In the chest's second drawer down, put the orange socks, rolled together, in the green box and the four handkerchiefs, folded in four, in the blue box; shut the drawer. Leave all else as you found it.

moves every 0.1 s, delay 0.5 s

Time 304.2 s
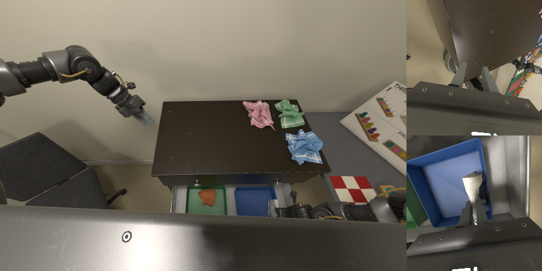C558 R600729282496598518600504503010e638606268 L444633354548586485583450475035e376553315

R488510500499500498500
R488510501499500498500
R488510501499501498500
R488511501499501498500
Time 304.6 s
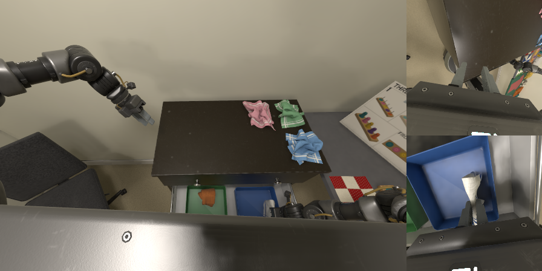C558 R594733283499599517600501503010e633611270 L444633354548586486583450475035e376553315

R487511501499500498500
R488511501499500498500
R488511502499500498500
R487511501499500498500
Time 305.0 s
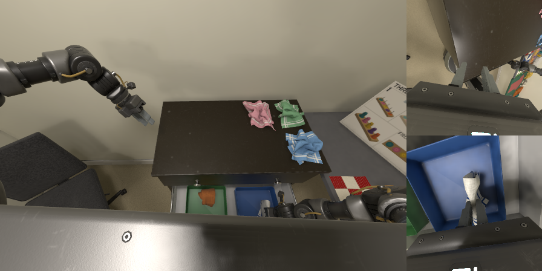C558 R590736283501599516600499503010e627615272 L444633354548586486583450475035e376553315

R488511501498500497500
R487511501498500497500
R488512502498499498500
R488512502498499498500
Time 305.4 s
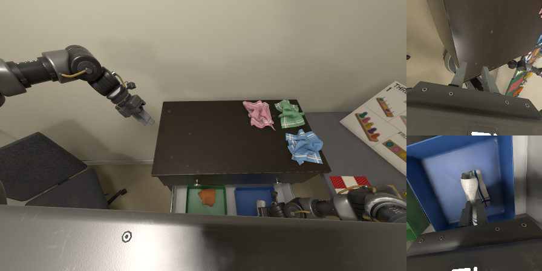C558 R585741283504599514600496502010e621620273 L444633354548586486583450475035e376553315

R488511503498499498500
R487511502497499497500
R489511502497499497500
R490510501498499497500
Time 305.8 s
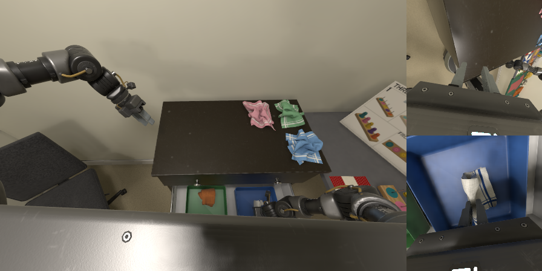C558 R580746284507599512600492503010e614624274 L444633354548586486583450475035e376553315

R491508501499499498500
R491508501499499498500
R492507501498500498500
R492507501498500497500
